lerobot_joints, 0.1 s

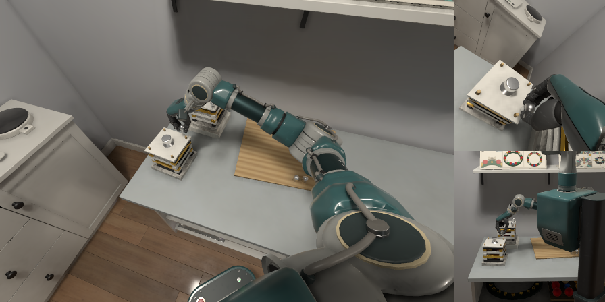R joints 51 38 -47 94 61 -69 -1, 604 -99 177, 0 0 -100, 75 66 0, 8, tips 16 37 124, 20 62 127, 4 59 127, -10 40 66, -21 39 60. Torso joints 760. Base. Head -26 54. Camera 120 -35 672, 53 -26 -81, -44 -90 0
{"j1.pos": 50.8, "j2.pos": 38.0, "j3.pos": -47.3, "j4.pos": 93.8, "j5.pos": 60.5, "j6.pos": -68.9, "j7.pos": -1.1, "grip.pos": 8, "thumb_x.pos": 16.5, "thumb_y.pos": 37.2, "thumb_z.pos": 124.4, "index_x.pos": 20.1, "index_y.pos": 61.8, "index_z.pos": 127.0, "middle_x.pos": 4.2, "middle_y.pos": 58.9, "middle_z.pos": 127.4, "ring_x.pos": -10.0, "ring_y.pos": 40.5, "ring_z.pos": 66.4, "little_x.pos": -21.3, "little_y.pos": 39.3, "little_z.pos": 59.9, "t1.pos": 760.4, "forward.pos": 0.0, "left.pos": 0.0, "turn_left.pos": 0.0, "pan.pos": -26.3, "tilt.pos": 53.6}

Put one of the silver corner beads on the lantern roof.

{"j1.pos": 50.6, "j2.pos": 37.5, "j3.pos": -47.5, "j4.pos": 93.6, "j5.pos": 59.9, "j6.pos": -68.5, "j7.pos": -0.7, "grip.pos": 0, "thumb_x.pos": 14.6, "thumb_y.pos": 55.9, "thumb_z.pos": 117.2, "index_x.pos": 19.4, "index_y.pos": 51.0, "index_z.pos": 123.8, "middle_x.pos": 5.0, "middle_y.pos": 46.1, "middle_z.pos": 121.5, "ring_x.pos": -10.2, "ring_y.pos": 40.5, "ring_z.pos": 66.6, "little_x.pos": -21.0, "little_y.pos": 39.3, "little_z.pos": 60.0, "t1.pos": 760.4, "forward.pos": 0.0, "left.pos": 0.0, "turn_left.pos": 0.0, "pan.pos": -26.3, "tilt.pos": 53.6}
